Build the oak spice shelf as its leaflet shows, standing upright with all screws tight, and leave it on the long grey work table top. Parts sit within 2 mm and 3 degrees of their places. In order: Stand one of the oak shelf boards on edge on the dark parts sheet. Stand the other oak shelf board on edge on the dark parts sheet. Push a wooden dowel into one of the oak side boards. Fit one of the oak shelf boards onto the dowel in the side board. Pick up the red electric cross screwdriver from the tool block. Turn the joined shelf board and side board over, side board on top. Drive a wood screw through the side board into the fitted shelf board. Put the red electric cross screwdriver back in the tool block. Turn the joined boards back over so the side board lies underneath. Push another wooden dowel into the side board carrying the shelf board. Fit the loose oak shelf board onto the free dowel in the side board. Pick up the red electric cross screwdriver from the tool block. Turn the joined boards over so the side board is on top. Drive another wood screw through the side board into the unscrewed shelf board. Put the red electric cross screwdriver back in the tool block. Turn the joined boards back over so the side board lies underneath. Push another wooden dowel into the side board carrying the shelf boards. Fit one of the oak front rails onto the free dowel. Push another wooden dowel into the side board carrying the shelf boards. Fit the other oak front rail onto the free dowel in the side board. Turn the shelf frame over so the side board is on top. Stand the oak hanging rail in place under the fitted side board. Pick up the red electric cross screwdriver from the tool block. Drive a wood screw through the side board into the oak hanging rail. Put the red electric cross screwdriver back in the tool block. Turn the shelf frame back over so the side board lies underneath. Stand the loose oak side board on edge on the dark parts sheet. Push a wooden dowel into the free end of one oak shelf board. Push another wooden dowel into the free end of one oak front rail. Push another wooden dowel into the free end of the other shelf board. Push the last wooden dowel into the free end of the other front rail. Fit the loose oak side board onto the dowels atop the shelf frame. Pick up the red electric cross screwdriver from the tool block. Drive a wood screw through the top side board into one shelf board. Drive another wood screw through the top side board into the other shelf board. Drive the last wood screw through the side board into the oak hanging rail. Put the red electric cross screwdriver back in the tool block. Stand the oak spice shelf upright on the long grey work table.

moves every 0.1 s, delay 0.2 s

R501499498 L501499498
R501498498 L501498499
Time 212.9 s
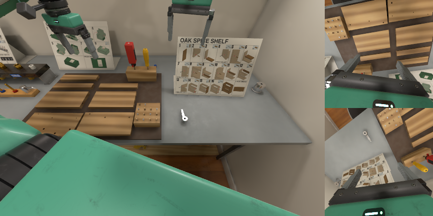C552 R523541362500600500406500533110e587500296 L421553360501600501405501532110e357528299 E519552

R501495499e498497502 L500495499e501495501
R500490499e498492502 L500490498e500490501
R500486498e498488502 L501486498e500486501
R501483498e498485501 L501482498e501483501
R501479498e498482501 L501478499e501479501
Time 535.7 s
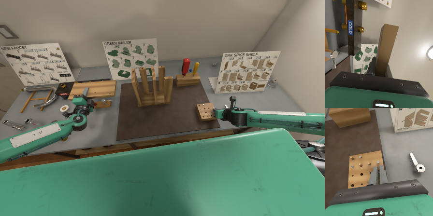C558 R592661348492575566599499513006e659564272 L389622361487500599500400500018e344582241 E491558

hold
R500495499
R500490499
R500483499
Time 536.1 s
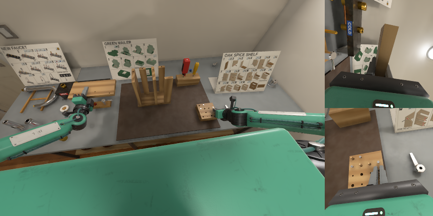C558 R592661348491575566599499513006e659564272 L389622361486500599500400500018e344581242 E491558

R500478499
R500472499501499500500
R499466500501498500500
R490461501500497500500
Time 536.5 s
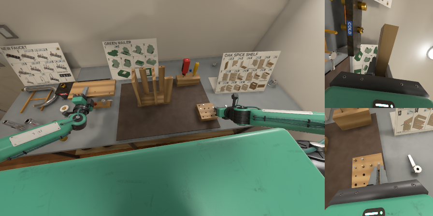C558 R592654348491575566599500513006e660560270 L389622361486500599500400500018e344581242 E491558

R478458503500496500500
R462465505500495500500
R449474508500495501500e492521533
R442479510500495501500
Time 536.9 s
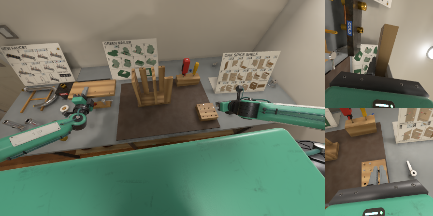C558 R587639349489574566598500517006e661555266 L389622361486500599500400500018e343581242 E491558

R441478510500495500500
R442479508500495500500
R443478508501495500500
R443478507501495500500
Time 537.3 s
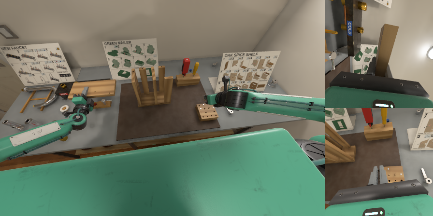C558 R564629353484575564597500524006e656565282 L389622361486501599500400501018e344581242 E491558

R442478508500496500500e462516557
R442479509500496500500e457512556
R442479509500495500500e453508552
R443478508500495500500
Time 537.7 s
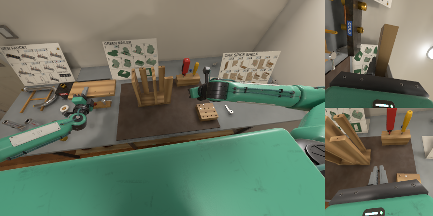C558 R539620357479575563595500531006e642574305 L389622361486500599500400500018e344581242 E491558

R443477508501495501500
R443478508501495501500 L501498498
R443479508500495500500
R443478508500495500500
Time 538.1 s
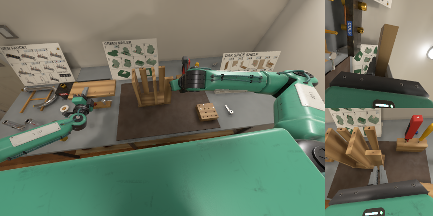C558 R514611361475575562593500538006e621576325 L389623361486501599500400501018e344581242 E491558

R443478508501496501500
R444478508501496501500
R444479508500496500500
R446480508500497500500
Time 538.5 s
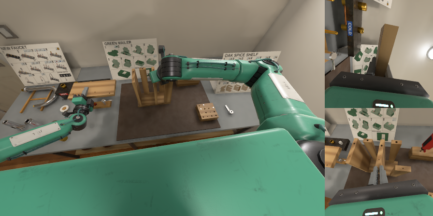C558 R489602365471574560590500544006e597574339 L389623361486501599500400501018e344581242 E491558

R450485508
R466497512
R483510516
R494513516
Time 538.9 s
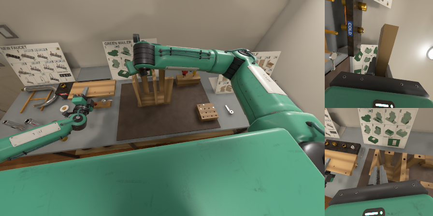C558 R466595369469575558588500548006e574569346 L389623361486501599500400501018e344581242 E491558

R498508511
R499503505
hold
hold
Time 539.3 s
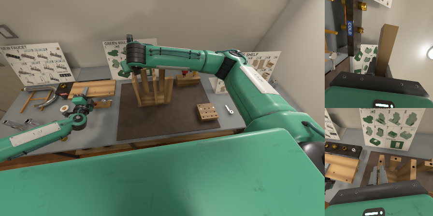C558 R460599375468575559588500548006e569571346 L389623361486501599500400501018e344581242 E491558

hold
hold
hold
R503499499
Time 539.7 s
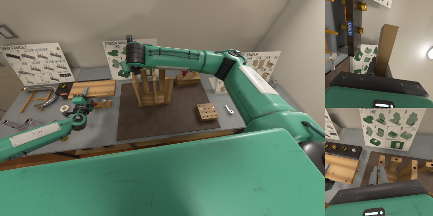C558 R460599375468574559588500548006e569571346 L389623361486500599500400500018e344581242 E491558

R504499499
hold
hold
hold
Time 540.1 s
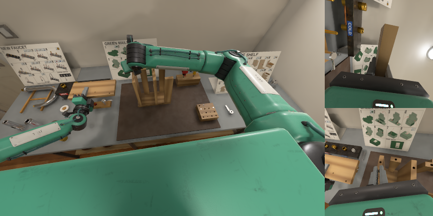C558 R460599376468574559588500548006e570571346 L389623361486500599500400500018e344581242 E491558

R500499503
R499499507
R496499512
R494499516
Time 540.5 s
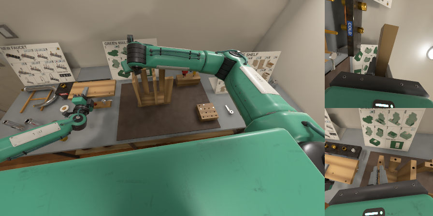C558 R460599376468574559588500548006e570571346 L389623361486500599500400500018e344581242 E491558

R495500516
R496501513
R498503508
R500505502
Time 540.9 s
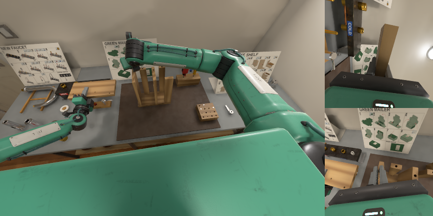C558 R458599383468575559588500548006e567570346 L389623361486501599500400501018e344581242 E491558

R502507499
R502507498
R502506499
R502504499
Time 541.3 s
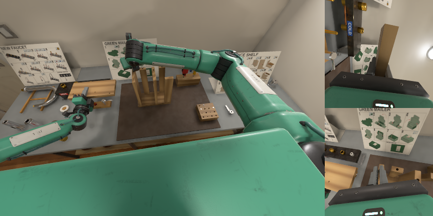C558 R457602385468574559588500548006e566572346 L389623361486500599500400500018e344581242 E491558

R501503499
hold
hold
hold
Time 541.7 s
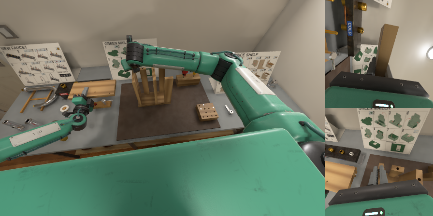C558 R457604385468574559588500548006e566573346 L389623361486500599500400500018e344581242 E491558

hold
R501500500500500499510
R502500499500500499508
hold
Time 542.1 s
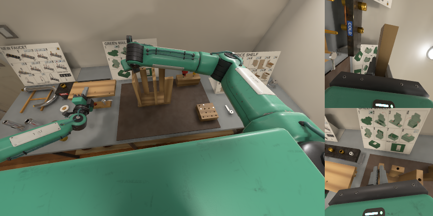C558 R457604385468574559588500548006e566573345 L389623361486500599500400500018e344581242 E491558

hold
R502496498
R501493498
R501490499499500500500
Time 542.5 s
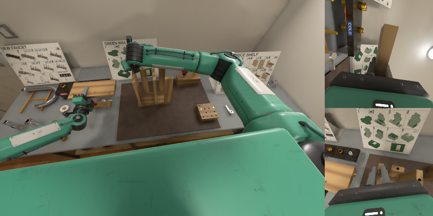C558 R457604385469575559588499548014e566573345 L389623361486500599500400501018e344581242 E491558

R502487499497501499500
R502488499491502496500
R502493499482504493500
R502498498475506490500
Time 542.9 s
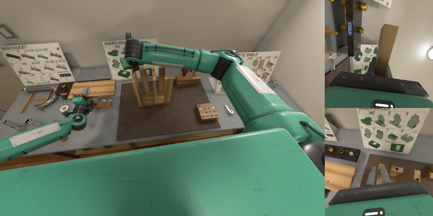C558 R457601385470576557588499547014e566570346 L389623361486500599500400500018e344581242 E491558

R502501497471507488500
R502501495470507487486
R503500495472506488500
R503502495477505490500
